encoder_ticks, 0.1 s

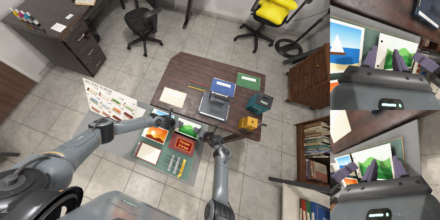R joints 3 1 3 67 -34 -42 -147, 483 -143 53, 37 39 -84, -2 -90 -43, 44. L joints 31 17 -75 62 -18 -22 -83, 485 9 53, 36 -40 -84, -1 -90 43, 44. Torso joints 632. Base. Camera 213 20 979, 34 13 -93, 35 -94 0
2079,2055,2080,2813,1659,1571,370,44,2401,2246,1200,2754,1840,1797,1109,44,632,0,0,2048

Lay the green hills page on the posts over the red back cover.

2020,2044,2064,2904,1658,1544,396,44,2377,2310,1201,2865,1843,1759,1123,44,632,0,0,2048
